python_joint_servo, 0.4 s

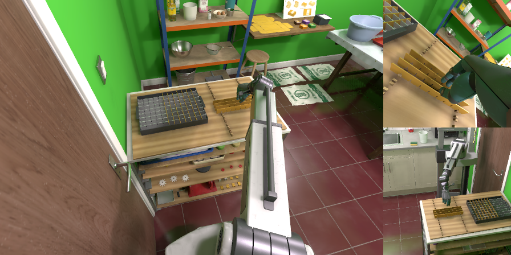R joints 24 87 162 22 -52 -35, 757 -243 976, 7 0 -100, 100 5 7, 8, tips 15 36 122, 24 59 122, 6 59 122, -8 31 78, -18 33 70. Torso joints 698. Base. Head -10 50. Camera 30 157 1673, 63 -11 -77, -17 -99 0
arm.servo_j([0.424, 1.524, 0.162, 0.385, -0.906, -0.616])
arm.gripper.move(0.008)
arm.move_thumb(0.015, 0.036, 0.122)
arm.move_index(0.024, 0.059, 0.122)
arm.move_middle(0.006, 0.059, 0.122)
arm.move_ring(-0.008, 0.031, 0.078)
arm.move_little(-0.018, 0.033, 0.070)
torso.move(0.698)
base.move(0.000, 0.000, 0.000)
head.move(-0.170, 0.878)

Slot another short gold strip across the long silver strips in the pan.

arm.servo_j([0.436, 1.500, 0.166, 0.417, -0.897, -0.671])
arm.move_ring(-0.008, 0.031, 0.077)
arm.move_little(-0.018, 0.033, 0.071)
